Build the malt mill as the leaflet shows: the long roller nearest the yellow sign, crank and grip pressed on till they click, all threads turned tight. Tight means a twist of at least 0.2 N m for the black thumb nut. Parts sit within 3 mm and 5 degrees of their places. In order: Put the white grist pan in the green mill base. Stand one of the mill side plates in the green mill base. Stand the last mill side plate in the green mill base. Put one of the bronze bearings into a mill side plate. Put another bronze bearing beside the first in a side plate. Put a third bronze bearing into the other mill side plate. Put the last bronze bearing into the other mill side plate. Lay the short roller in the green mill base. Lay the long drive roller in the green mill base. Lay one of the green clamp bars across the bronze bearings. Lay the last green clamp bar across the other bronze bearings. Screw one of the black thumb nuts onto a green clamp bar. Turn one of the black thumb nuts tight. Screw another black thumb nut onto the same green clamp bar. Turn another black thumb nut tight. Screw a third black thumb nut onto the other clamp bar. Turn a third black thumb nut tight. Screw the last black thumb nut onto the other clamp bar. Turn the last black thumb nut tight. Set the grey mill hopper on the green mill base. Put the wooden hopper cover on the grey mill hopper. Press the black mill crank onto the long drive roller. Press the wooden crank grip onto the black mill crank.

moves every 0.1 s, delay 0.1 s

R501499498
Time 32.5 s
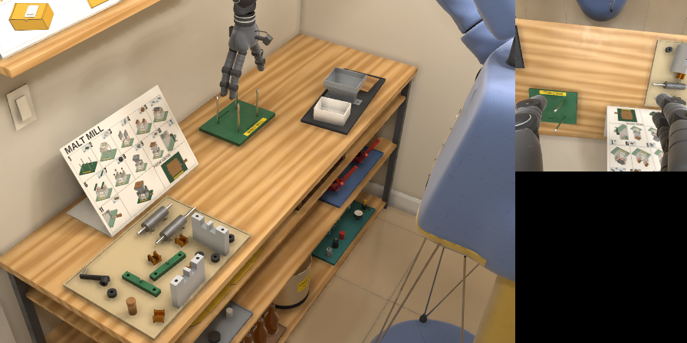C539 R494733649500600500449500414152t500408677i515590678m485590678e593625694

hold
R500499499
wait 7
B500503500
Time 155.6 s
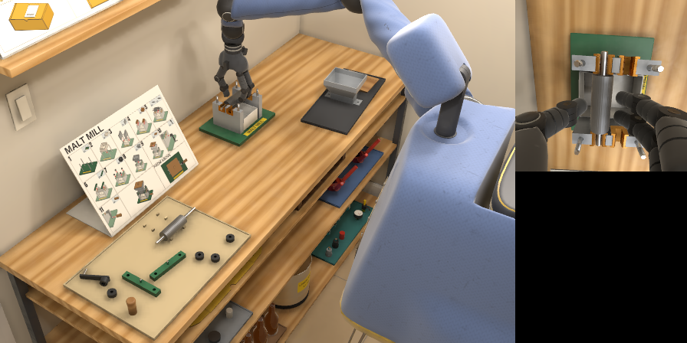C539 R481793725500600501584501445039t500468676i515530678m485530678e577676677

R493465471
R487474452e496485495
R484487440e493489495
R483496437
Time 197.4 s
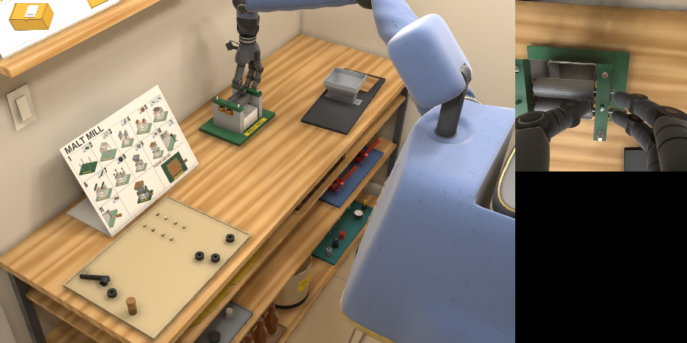C539 R493791735498600500554501584031t500473675i515527678m485526678e586674679

Rt500493502
hold
R501498497
R501492497
R501484492
R500474483t500502500
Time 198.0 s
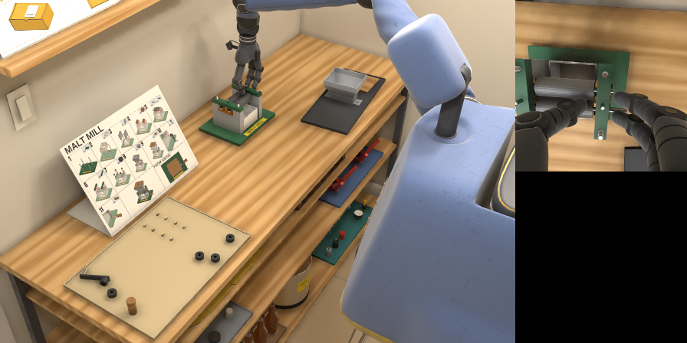C539 R493790735498600500554501584037t500467677i515527678m485527678e586673679

R498469470t500505499
R497473454
R497480442e513487499
R497488437e510490499
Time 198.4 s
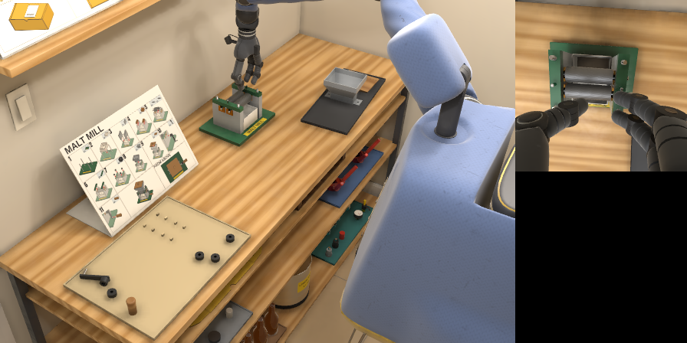C539 R492780723498600501554500584034t500470677i515527678m485527678e592667678

R496493435499499499500
R496498434
R496501434
R496503433e495500499
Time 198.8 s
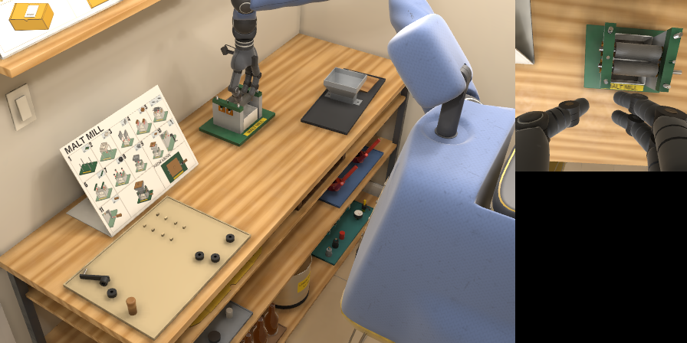C539 R491776695499600502553499585033t500471677i515527678m485527678e597662678

R496505434e492499498
R495506433
R496508434
R496510434
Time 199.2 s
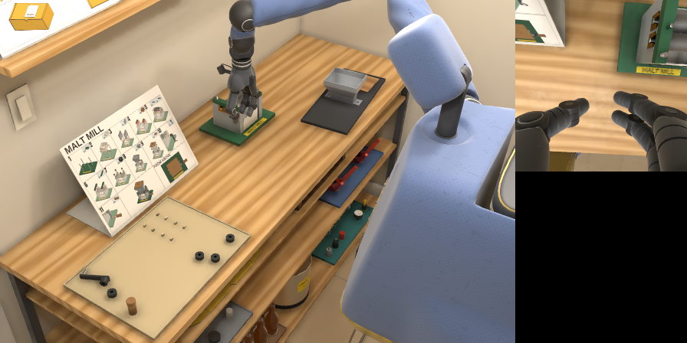C539 R489779667499600502553499585033t500471677i515527678m485527678e594661677

R496511434e477503496
R495511435e473502494
R496512435499499500500e471504493
R496514435e468506492
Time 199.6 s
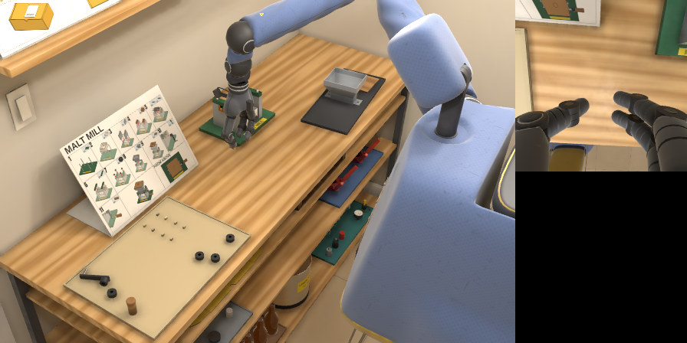C539 R488783639499600501553499585033t500471677i515527678m485527678e584661675

R496514435e465507490
R496515436498500499500e462508488
R496516436e459510486
R496516437e457510483
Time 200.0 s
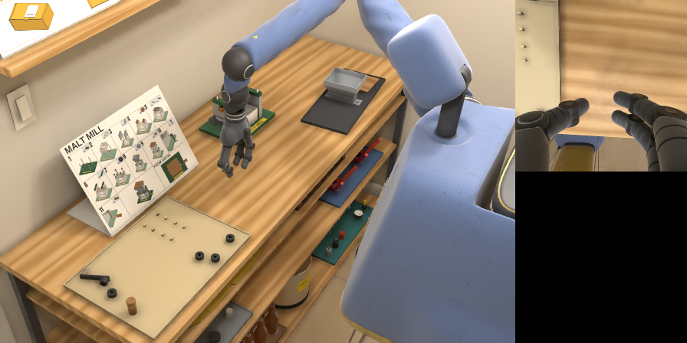C539 R486790612500600501553499585033t500471677i515527678m485527678e568663669

R497518437e456511480
R497520438
R497520443500499500500
R497519452
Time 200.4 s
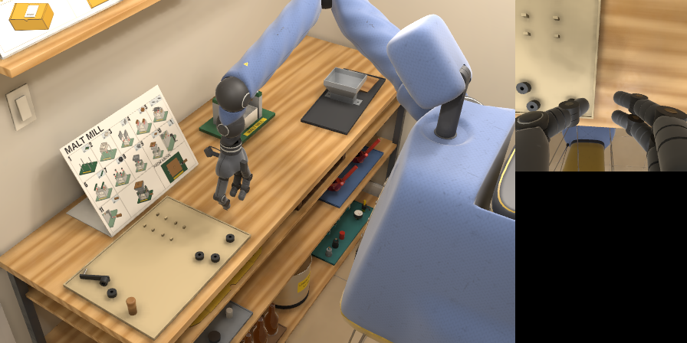C539 R485799585500600501553499585033t500471677i515527678m485527678e547667659

R498517464
R500514478
R500509489
R501504495
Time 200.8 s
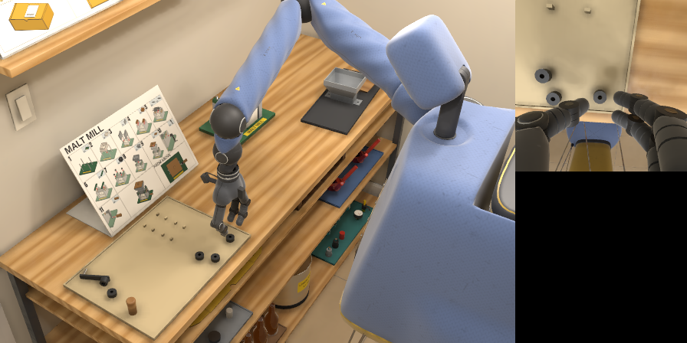C539 R484806569500600501552499585033t500471677i515527678m485527678e534673651

hold
hold
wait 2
R500499499
R500499500
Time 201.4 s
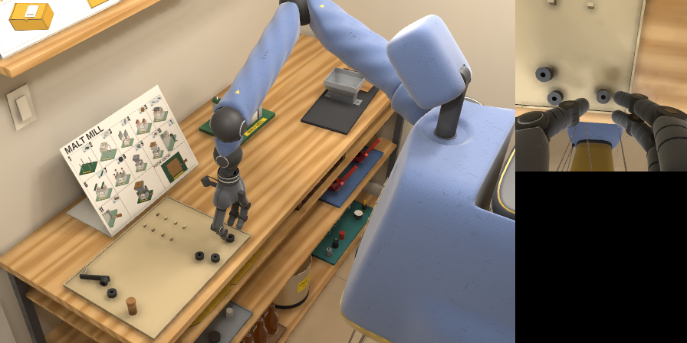C539 R484808568500600500552500585033t500471677i515527678m485527678e533674651

hold
hold
hold
R500503498
R500508498
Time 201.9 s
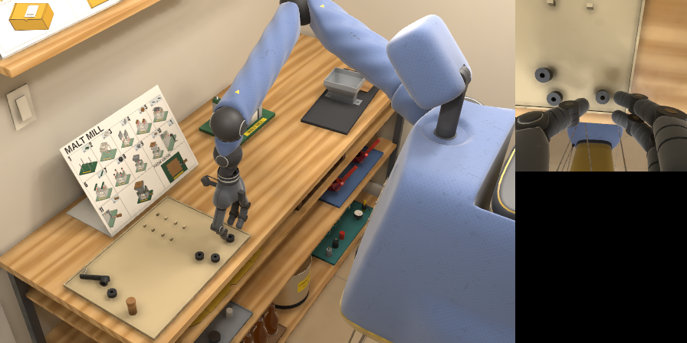C539 R484808568500600500552500585033t500471677i515527678m485527678e533674651

R500514499e498510502
R500518499e497513502
R500516499e498514503
R500510499e499510502
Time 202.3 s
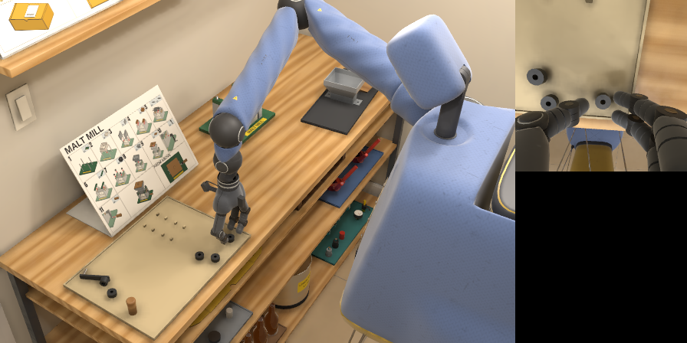C539 R484814568500600500552500585033t500471677i515527678m485527678e531678651

R500504499e500505501
Re501503502
hold
hold
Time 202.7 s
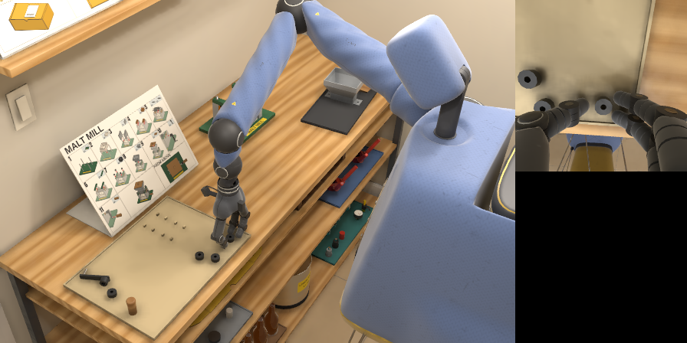C539 R484817568500600500552500585033t500471677i515527678m485527678e530680651

Rt500504500i500496500m500497501
Rt500512500i500489500m500489501
Rt500508500i500493500m500493500
Rt500504499i500496499m500497499
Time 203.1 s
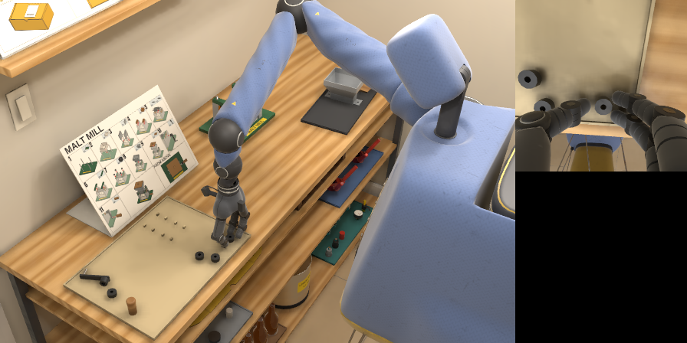C539 R484817568500600500552500585025t500476677i515523678m485523679e531680651

Rt500503500i500497500m500496500
Rt500504499i500497499m500496499
Rt500507497i500494498m500494498
Rt500507497
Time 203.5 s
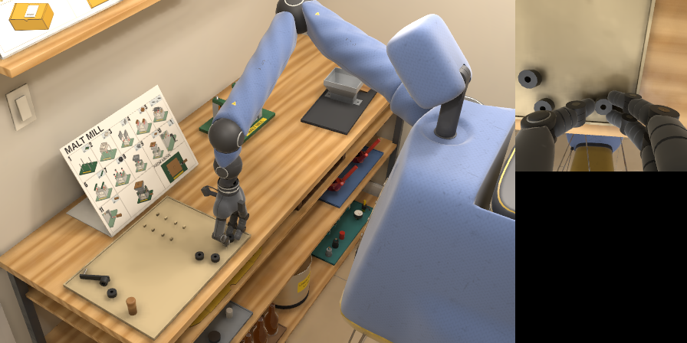C539 R484817568500600500552500585015t500481677i515519678m485518678e531680651

R500498498t500507497i500494498m500495498
R500493499t500508497i500493497m500495498
R500486502
R501477514499499500500i500493498
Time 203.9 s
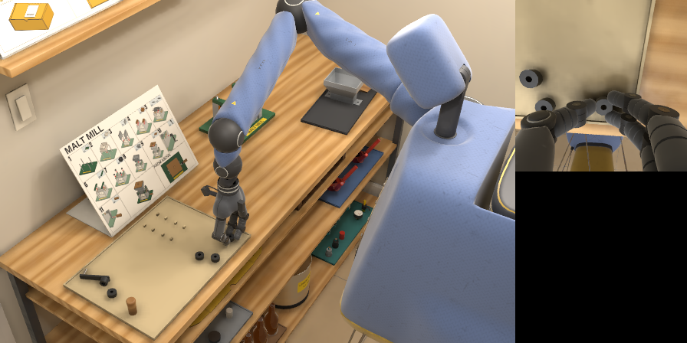C539 R484816568500600500552500585013t500482676i515518678m485517677e531680651

R501472528e530479517
R502472545500498500500t500509497e540479523
R502474556500497500500i500492497e547485527
R502477563500497500500i500491497m500495499e550488527
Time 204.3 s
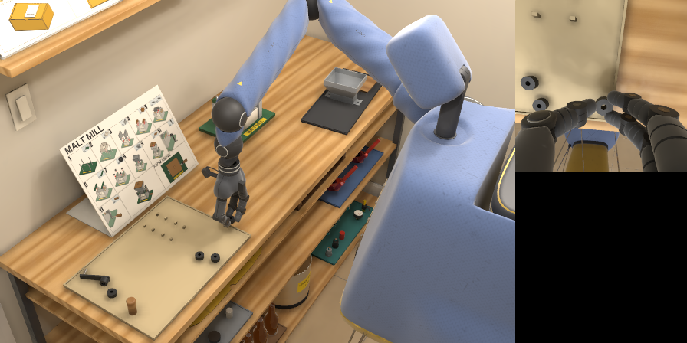C539 R484806580500600500550500586012t500482676i515518678m485516677e543672658

R502480564501497500500t500509497m500494499
R501481563501496499500t500510496i500489496m500493498
R501482564501496499500t500511496
R502482564501497500500t500512495i500488495m500492497e538494514
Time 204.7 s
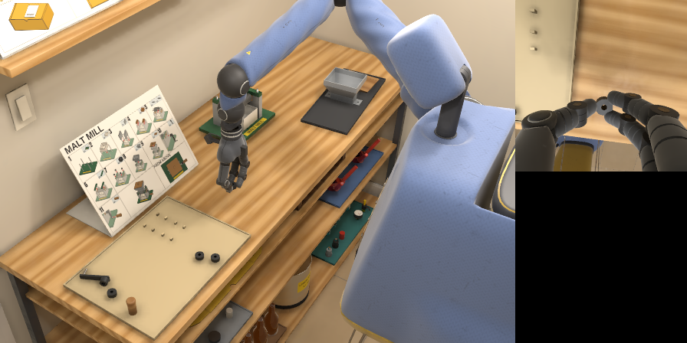C539 R484797608500600499546501589012t500483676i515518678m485516677e563667669

R503483564501497500500i500488496e535493511
R502483564501497500500e530495509
R501484564501497500500e527498508
R501485564501497500500e522498506
